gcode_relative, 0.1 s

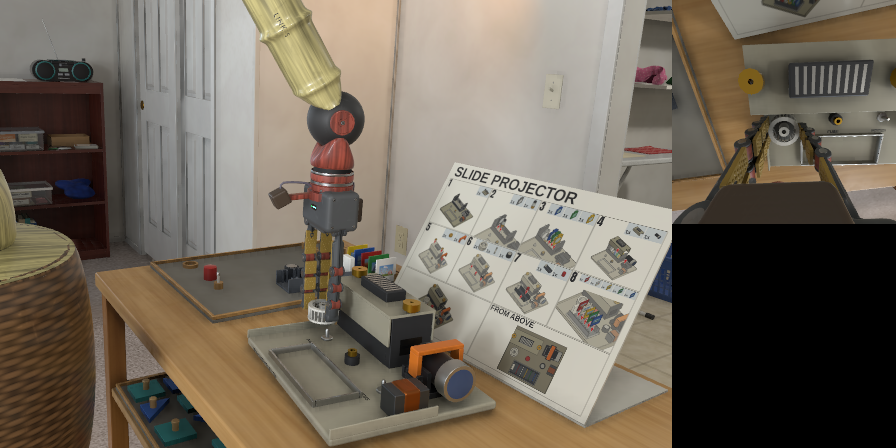R 489 -220 74, -1 2 -100, -26 -97 -2, 45. Base. Camera -126 -936 435, 64 73 -24, 76 -65 5

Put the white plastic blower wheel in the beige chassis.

G91 G1 X-0.1 Y-1.7 Z-1.7 A0.0 B0.0 C0.0 S36.0
